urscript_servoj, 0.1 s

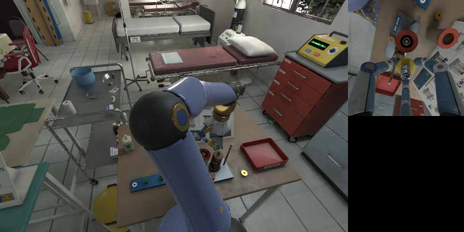R joints 130 -32 92 120 36 64 -50, 392 -127 210, 0 0 -100, 99 -10 0, 40, tips 0 -28 146, 24 14 146, -24 13 146. Torso joints 580. Base. Camera 20 132 760, 71 -16 -69, -23 -97 0
servoj([2.2761, -0.5601, 1.6015, 2.0919, 0.6316, 1.1201, -0.8739])
rq_move(183)
set_thumb([0.000, -0.028, 0.146])
set_index([0.024, 0.014, 0.146])
set_middle([-0.024, 0.013, 0.146])
set_torso([0.580])
set_base([0.000, 0.000, 0.0000])

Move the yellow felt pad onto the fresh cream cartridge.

servoj([2.1750, -0.6172, 1.6074, 2.0519, 0.6827, 1.1683, -0.7676])
rq_move(210)
set_thumb([0.000, -0.023, 0.144])
set_index([0.017, 0.010, 0.144])
set_middle([-0.018, 0.011, 0.144])
set_base([0.000, 0.000, 0.0001])
